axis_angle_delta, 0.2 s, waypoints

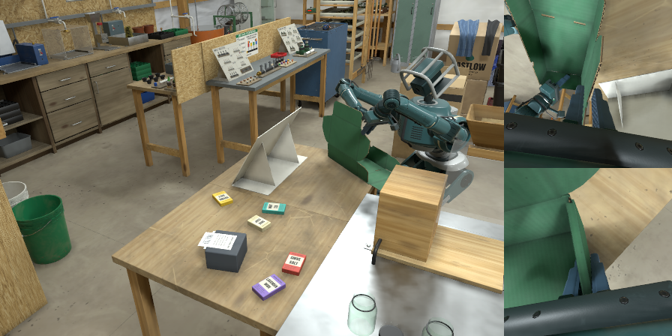R 509 -58 830, 51 -2 -86, 3 -100 3, 11. L 557 204 1030, 8 -54 -84, 100 3 8, 14. Base. Camera 1579 1503 1696, -31 -83 -46, -93 37 -4

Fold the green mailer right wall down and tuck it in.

right position: 0.1 -0.4 -1.4; rotation: -0.93 -0.07 -0.37 1.5; gripper: 0.3
left position: -0.8 2.4 1.4; rotation: 0.17 -0.58 -0.80 11.9
base: 0.0 0.0 0.0
